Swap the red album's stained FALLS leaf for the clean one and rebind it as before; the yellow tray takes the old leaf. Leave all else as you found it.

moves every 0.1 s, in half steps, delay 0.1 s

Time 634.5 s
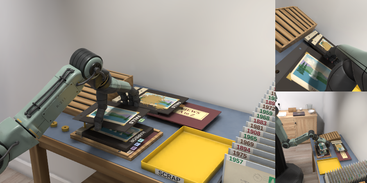C524 R483652531503600504552495585115t520474640i528638640m506640641r484638638e411636450

R510526493
R505516496
hold
R500500500
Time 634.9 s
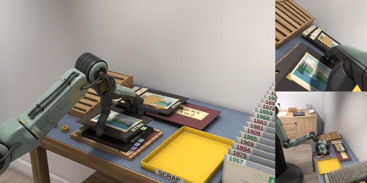C524 R485656530500600503556498583115t520474640i528638640m506640641r484638638e412635450

hold
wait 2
R500500500499500498500
R498502501
hold
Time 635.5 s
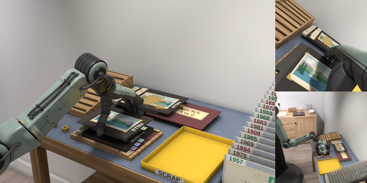C524 R485657530501600503556497583115t520474640i528638640m506640641r484638638e412635450

R499502498
R503504497
R502504499
R499504503
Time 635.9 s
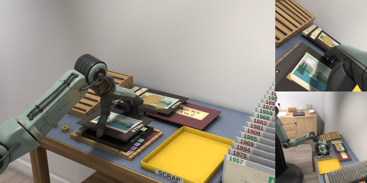C524 R485658530501600503556497583115t520474640i528638640m506640641r484638638e412636449

R501508502
R504508498
R500506500
R495502502497500499500
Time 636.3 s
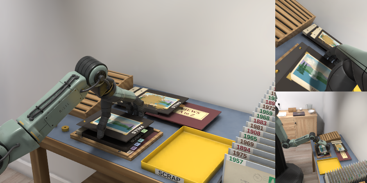C524 R485659530501600503556497583115t520474640i528638640m506640641r484638638e412636449

R497500499497500497500
R503500497498500496500
R499500498498500496500
R494500501
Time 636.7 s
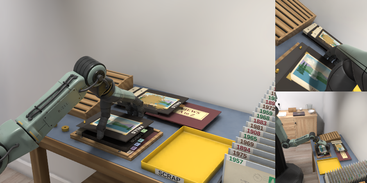C524 R485659530503600501556498583115t520474640i528638640m506640641r484638638e411636449

R496500502
R503500501
hold
hold
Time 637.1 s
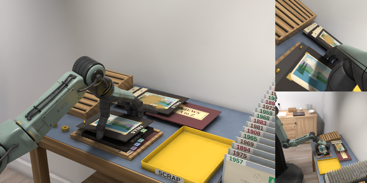C524 R485659530503600500556498583115t520474640i528638640m506640641r484638638e411636449

hold
R499506498501500502500
R499514498503500503500
R500516500504500505500t499503501m499498500
R500512500
